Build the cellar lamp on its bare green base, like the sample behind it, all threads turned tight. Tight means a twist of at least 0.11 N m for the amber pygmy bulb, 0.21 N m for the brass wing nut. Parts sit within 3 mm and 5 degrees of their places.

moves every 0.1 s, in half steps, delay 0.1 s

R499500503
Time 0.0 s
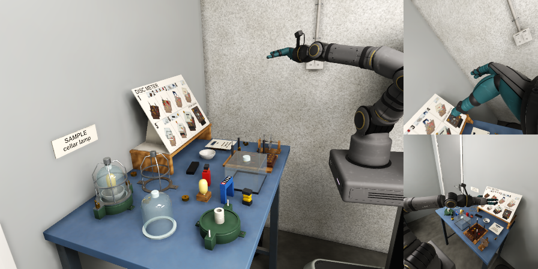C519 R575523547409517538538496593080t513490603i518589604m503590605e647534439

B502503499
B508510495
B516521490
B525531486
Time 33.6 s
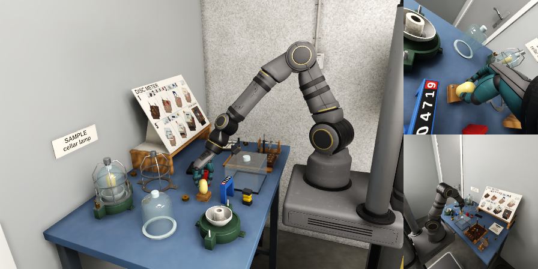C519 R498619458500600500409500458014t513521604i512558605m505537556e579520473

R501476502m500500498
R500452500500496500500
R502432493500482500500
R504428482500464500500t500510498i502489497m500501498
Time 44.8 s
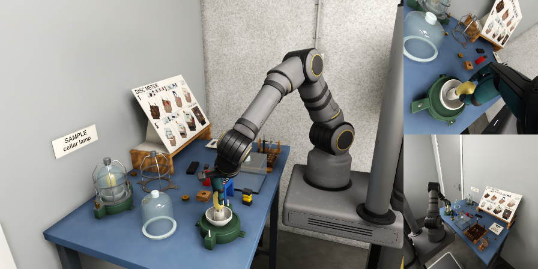C519 R508606416499600499457500590021t512517604i512564605m505538553e573521441

R503498501500350500500m500499507
R503500501500356500500m500500505
R503500503500364500500m500500504
R503500503500376500500
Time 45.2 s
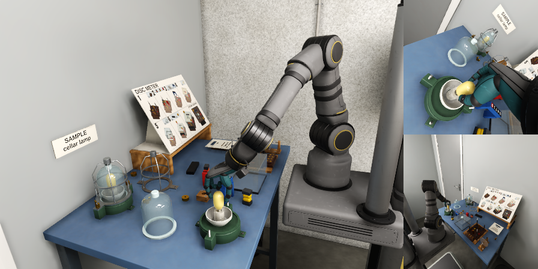C519 R509606417500600500405501531022t513516604i512564605m505536561e588515448

R501498502498400501500
R498496501499422503500
R496496501499440503500
R496498501499448503500
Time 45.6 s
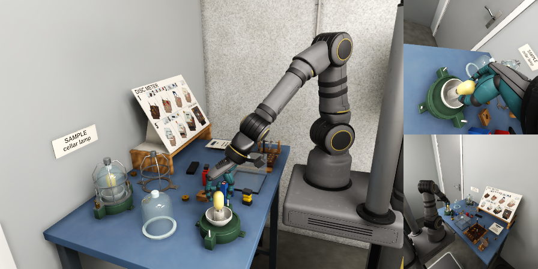C519 R509606417501600500402501482022t513516604i512564605m505536562e593514450

R497498503501450502500
R497498503501450502500
R499498503500444500500
R497498499498436501500
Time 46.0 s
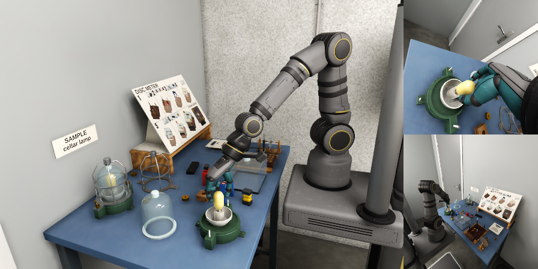C519 R509606417501600500410501456022t513516604i512564605m505536562e592514451

R497498499496428501500
R497498499497422503500
R497496499499402503500
R497496499499380503500
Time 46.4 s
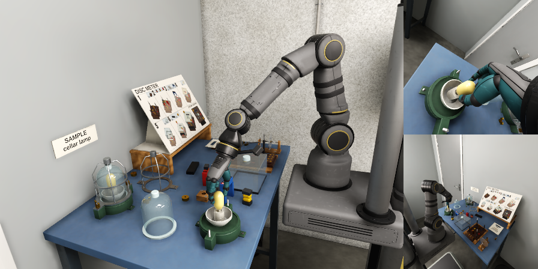C519 R509606417500600500436500423022t513516604i512564605m505536562e586515453

R498498501498362501500
R499500503498354501500
R501500504500352500500
R501500504500350500500t500502500i500497500
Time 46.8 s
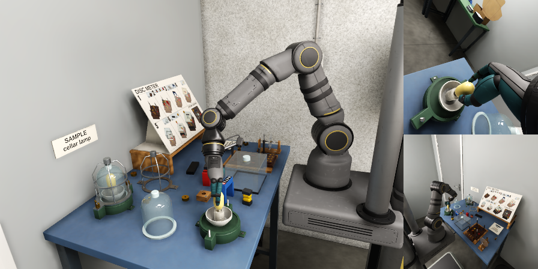C519 R509606416500600500509500400022t513516604i512564605m505536562e570521456

R501500504500350500500t500504500i500495500
R501500504499352498500t500504500i500495500
R499500504499368498500t500499500i500494500e430562466
R501500502501390497500i501494500
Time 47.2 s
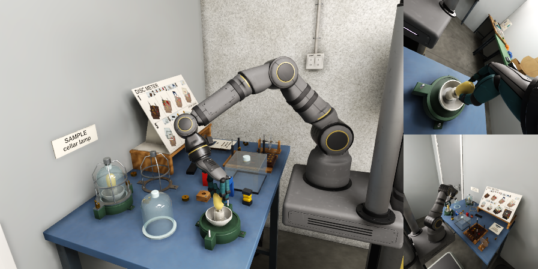C519 R509606417500600499579500439017t513518604i512559605m505536562e555532454

R501498502502426499500i501497500
Rt500505500i501495499
Rt501511498i501490497m500500498
Rt501515497i502486496m500500497
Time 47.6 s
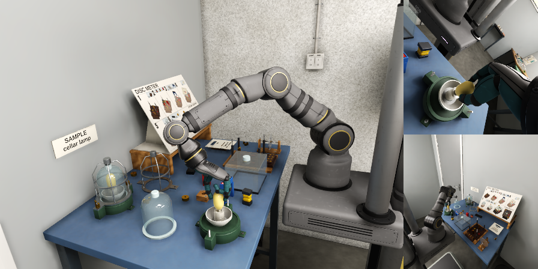C519 R509606416500600500594500467015t513519604i513557605m505536561e552536450

Rt501512497
Rt501513497i502486496m500500497
R501498502500512500500m500500497
R501498502500538500500
R501498502500572500500m500500497
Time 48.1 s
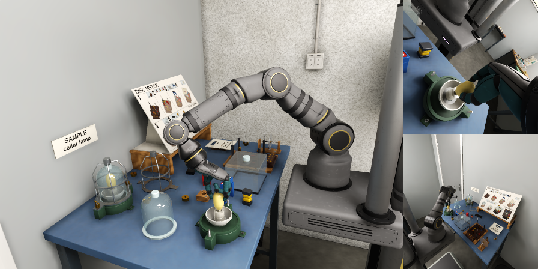C519 R509606416500600500593500464014t513520604i513557605m505536557e552535451

R501500502498608501500
R501498502498630501500
R501498502498644501500m500501498
R501498502500648500500
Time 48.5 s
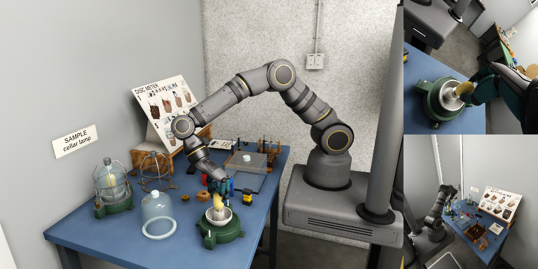C519 R509606416500600500559500419014t512520604i513557605m505536555e561527456

R501498504499650498500
R501498504499650498500
R501500504500650500500
R501500504500638500500
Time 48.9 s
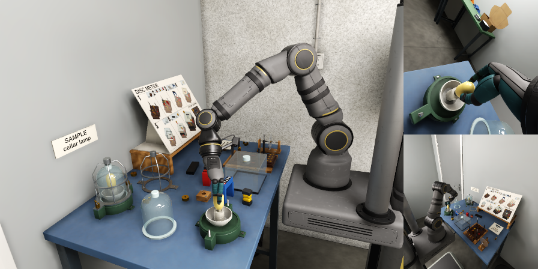C519 R509606416501600500480500402015t511519604i513556605m505537553e578518455

R501498504498616501500
R501498504498596501500
R503500503500582500500
R503500501502572499500
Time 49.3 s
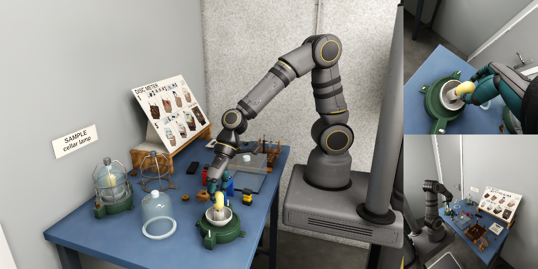C519 R509606417501600499424500434014t512520604i513557605m505537553e589515452

R503498501501562502500
R502498499501554502500
R502498499500548500500
R502498499500546500500
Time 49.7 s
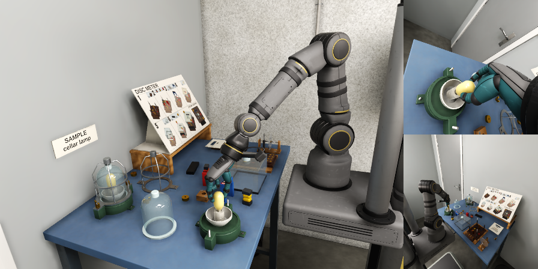C519 R509606417500600499406500465014t512521604i513558605m505537553e592514451

R502498499500546500500t503511498m500501499
R502500499503554501500
R500500500503574501500
R500498500503596501500
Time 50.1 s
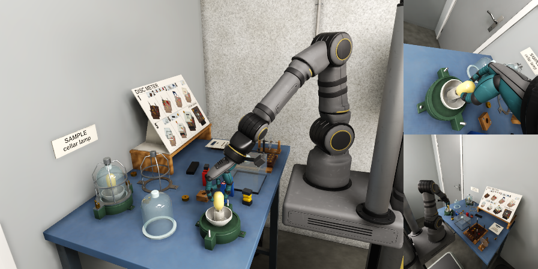C519 R509606417501600498400501492014t512522604i513559605m505538552e592514450

R498498501503616501500
R498498501503632501500
R498498501504642501500
R500500500504648501500
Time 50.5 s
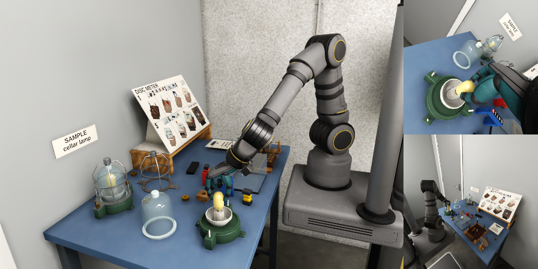C519 R509606417500600498415501553014t513521604i513558605m505538552e582517446

R500500500504650499500
R500500500504650499500
R500500500504650499500
R500500500504648499500
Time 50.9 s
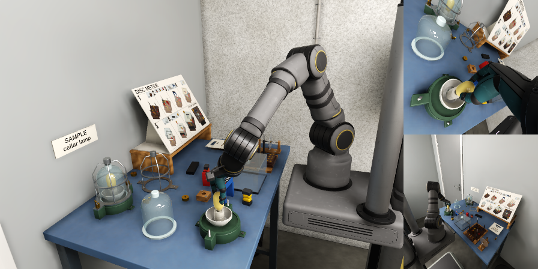C519 R509606417499600498482501598015t513521605i513558605m505538552e567525438

R500500500503636497500
R500500500501616497500t502511497i502487497
R500498500501562497500t501505499i501494499
R500498500502500499500t500499500i499500500
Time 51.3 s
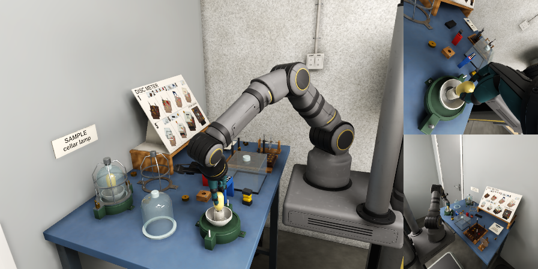C519 R509607417499600500552501585015t513520604i513558605m505538552e558533435

R501498502500436500500t500499500i500501500
R501500502500392500500t500498500i500501500
R501498502500366500500t500498500i501502500
R499498503500354500500t500496500i500503500
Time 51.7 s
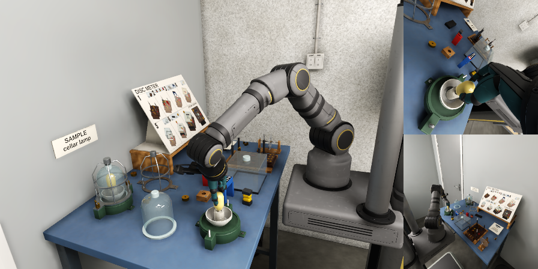C519 R509607417499600499523501597018t513519605i513560606m505538552e564528436

R501498502500350500500i500504500m500499504
R501498502500350500500i500502500m500499505
R501498502501350502500m500500505
R503498501501350502500m500500505
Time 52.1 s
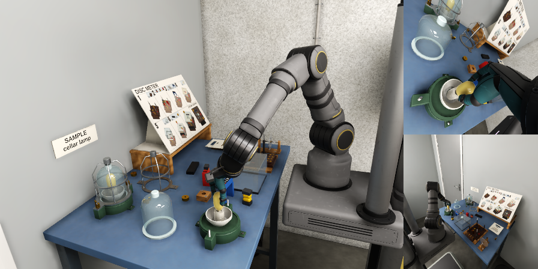C519 R508607417500600499444501583022t513515605i513563606m505537556e578519443

R503500501501358502500m500500505
R503500501500366500500m500499504
R503500501500380500500
R501498502498404501500
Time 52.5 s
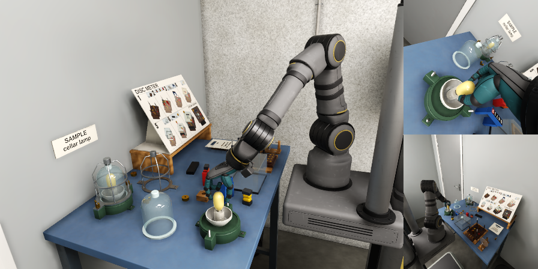C519 R509607417501600500402501519022t513515605i513563606m505537562e590515449

R498496501499428503500
R496496501499444503500
R496498501499450503500
R497498503500452500500
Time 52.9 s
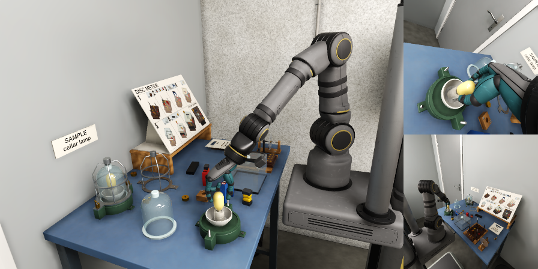C519 R509607416501600499403500478022t513515605i513563606m505536562e592514451

R497498503500452500500
R498498501500444500500
R499498498498436501500
R497498499499428503500
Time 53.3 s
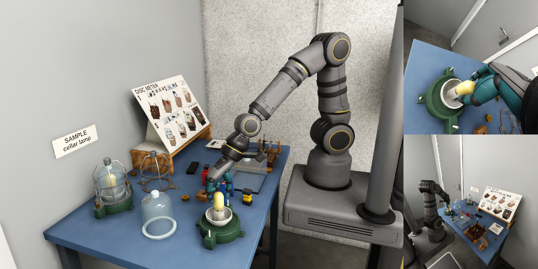C519 R509607417501600500412501452022t513515605i513563606m505536562e590514451

R497496499497422503500
R497498499497402503500
R498498501498380501500
R498498501498362501500
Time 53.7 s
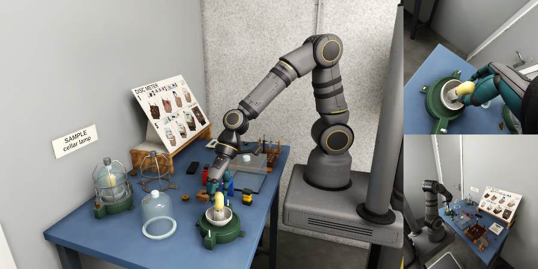C519 R509607416500600500443500418022t513515605i513563606m505536562e582516454

R499500503498354501500
R499500504498352501500
R501500504500350500500t500502500i500497500
R501500504500350500500t500505500i500494500
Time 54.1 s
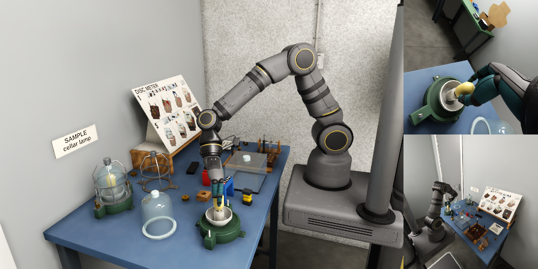C519 R509606416500600500520500402022t513515605i513563606m505536562e565524457

R501500504500354500500i500494500
R501500504500370500500t500505500i500493500e432560465
R501498504500390500500t499499500i500493500
R501498502502426499500t500504499i501494498
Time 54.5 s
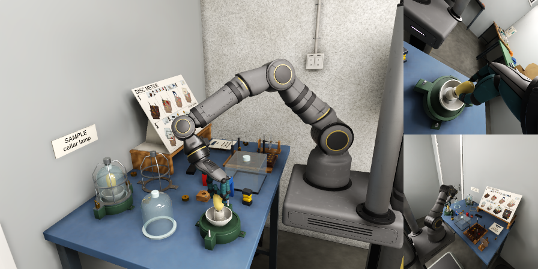C519 R509607416500600499583500445016t513519605i513558606m505536562e553534453

Rt500509498i502490497m500500498
Rt500515496i502486495m500500497
R499498504500496500500
Ri502485496m500500497
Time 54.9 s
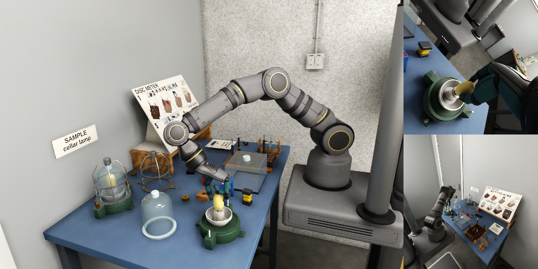C519 R509607416500600500594500467014t513520604i513557605m505537560e551536451

Rt501513497m500500497
R501498502
R501498502500512500500m500500497
R501498502500538500500
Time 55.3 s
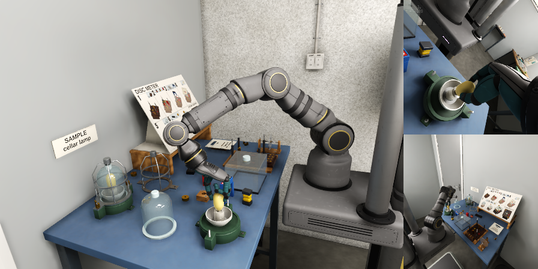C519 R509607416500600500594500467014t513520604i513557606m506537557e552536451

R501498504500572500500
R501498504500608500500m500500498
R501498502500632500500
R501498502500644500500
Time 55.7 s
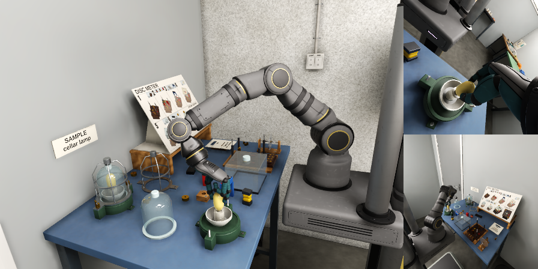C519 R509607416500600500574500433014t512520604i513557606m506537554e558530455

R501498502498650501500
R501498504498650501500t503514497m500501499
R501498504498652501500
R501498504499652498500
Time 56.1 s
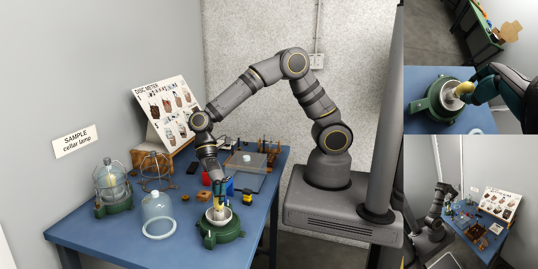C519 R509607416500600500502500400015t512519604i513556606m506537553e573520456

R501498504499642498500
R501498504498620501500
R503498503498598501500
R503500503500584500500
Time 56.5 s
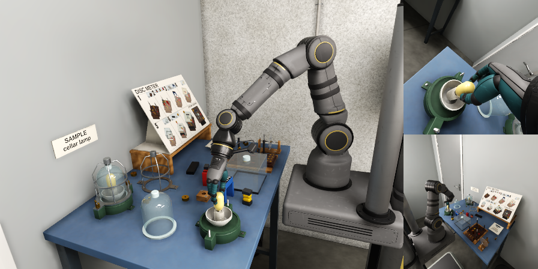C519 R508607416500600500434500425015t512520604i513556606m506538553e587515453

R503500503500574500500t504514497
R503500501500564500500
R504498501498554501500
R504498499498548501500
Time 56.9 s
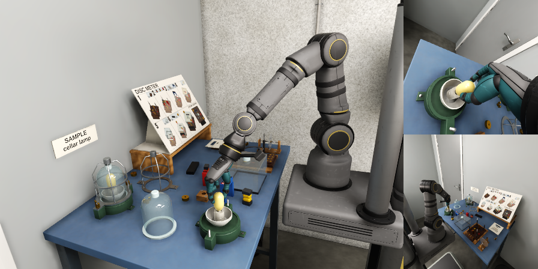C519 R509607417501600500409501458014t513521604i513558606m506538553e591514451

R504498499500546500500
R502500499501546502500
R502500499501552502500
R502500499501572502500t504512497
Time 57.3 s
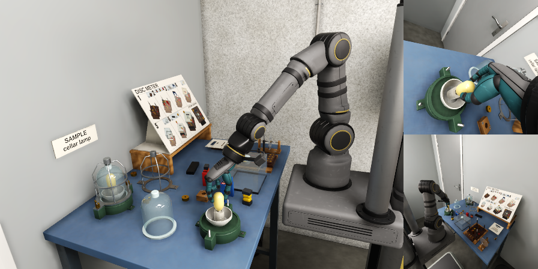C519 R509607417501600499402501482014t513521604i513558606m506538553e592514450

R502498499500596500500
R500498500501618502500
R499498498501634502500
R499498498503644501500
